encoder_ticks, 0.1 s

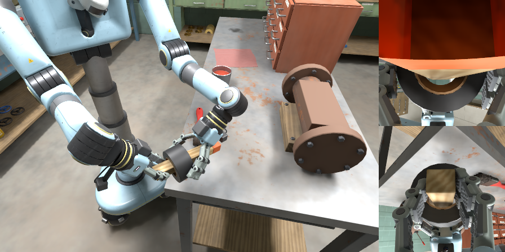R joints 41 -12 60 25 -95 -78, 580 -2 977, 1 57 -82, -100 2 0, 32. L joints 39 -1 55 49 -91 -87, 581 58 965, 1 -76 -65, 100 1 0, 96. Torso joints 569. Camera 919 -129 1480, -61 39 -69, 55 84 -1
2512,1912,2733,2334,967,1161,32,2494,2038,2672,2607,1007,1061,96,569

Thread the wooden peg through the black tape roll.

2514,1913,2728,2335,969,1160,58,2493,2035,2682,2591,1003,1067,86,569
